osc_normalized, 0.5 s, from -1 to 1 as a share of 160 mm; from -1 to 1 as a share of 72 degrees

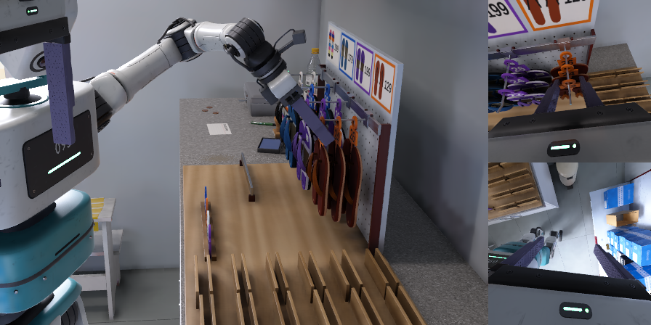R 311 -312 1345, 0 0 -100, 0 -100 0, 128. L 538 351 1181, 60 24 -76, 38 -93 0, 49. Base. Camera 702 -836 1572, -25 90 -36, 96 28 1

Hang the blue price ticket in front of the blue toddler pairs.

[0.000, 0.000, 0.000, 0.000, 0.000, 0.000, -1.00, 0.000, 0.000, 0.000, 0.000, 0.000, 0.000, 0.03, 0.000, 0.000, 0.000]
